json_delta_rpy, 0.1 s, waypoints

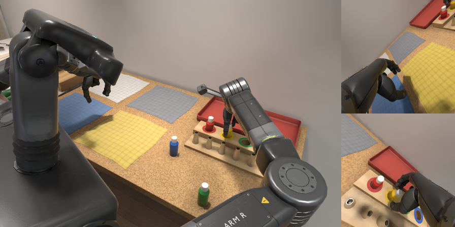R 658 15 873, 0 0 -100, 93 38 0, 47, tips 15 16 125, 24 78 125, 6 77 125, -10 40 66, -22 39 59. L 351 388 938, 0 1 -100, -98 -17 0, 56, tips 15 -12 124, 24 -82 125, 7 -83 125, -10 -40 66, -22 -40 59. Base. Camera 56 -351 1380, 55 62 -56, 76 -65 3

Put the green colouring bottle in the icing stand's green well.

{"right": {"position": {"x": 0.1, "y": 0.7, "z": 11.4}, "rotation": {"roll": -0.2, "pitch": -0.1, "yaw": -0.5}, "grip": 0.48, "thumb": {"thumb_x": 0.1, "thumb_y": 0.8, "thumb_z": -0.3}, "index": {"index_x": 0.0, "index_y": 0.2, "index_z": -0.1}, "middle": {"middle_x": 0.0, "middle_y": 0.2, "middle_z": 0.0}, "ring": {"ring_x": 0.0, "ring_y": 0.4, "ring_z": 0.2}, "little": {"little_x": 0.2, "little_y": 0.0, "little_z": -0.3}}, "left": {"position": {"x": 0.3, "y": 0.1, "z": -0.1}, "rotation": {"roll": 0.2, "pitch": 0.0, "yaw": 0.0}, "thumb": {"thumb_x": 0.1, "thumb_y": 0.3, "thumb_z": 0.0}, "index": {"index_x": 0.0, "index_y": -0.2, "index_z": 0.0}, "middle": {"middle_x": 0.0, "middle_y": -0.1, "middle_z": 0.0}, "ring": {"ring_x": 0.0, "ring_y": 0.0, "ring_z": 0.1}, "little": {"little_x": 0.4, "little_y": 0.1, "little_z": -0.7}}, "base": {"forward": 0.3, "left": 0.2, "turn_left": 0.0}}
